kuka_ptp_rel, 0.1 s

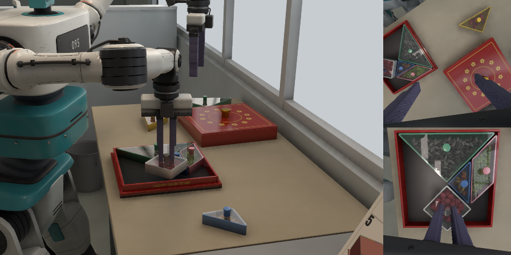R joints 97 11 -100 102 -85 80 -14, 375 17 77, 0 0 -100, 97 25 0, 17. L joints -24 135 33 106 129 -80 35, 412 297 255, 0 0 -100, 0 100 0, 128. Torso joints 379. Base. Camera 619 -1141 593, -14 93 -35, 99 16 2

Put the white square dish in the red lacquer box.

R: PTP_REL {A1 -0.16, A2 0.07, A3 -0.18, A4 0.17, A5 -0.23, A6 -0.18, A7 0.12}
R: GRIP(0.0)
